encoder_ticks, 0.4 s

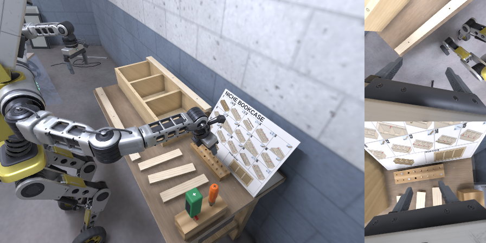R joints 88 59 -88 51 92 -68 -7, 580 -525 176, 37 0 -93, -2 -100 -1, 66. L joints 138 73 -120 125 109 -96 -6, 329 300 273, 0 0 -100, -82 -57 0, 110. Torso joints 361. Base. Camera 156 -907 810, 45 60 -66, 80 -60 1
3054,2717,1045,2628,3097,1269,1964,66,3614,2884,685,3465,3293,954,1974,110,361,0,0,2048

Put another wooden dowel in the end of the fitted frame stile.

2945,2691,1019,2626,3129,1476,1965,66,3615,2883,686,3465,3295,952,1974,110,360,0,0,2048
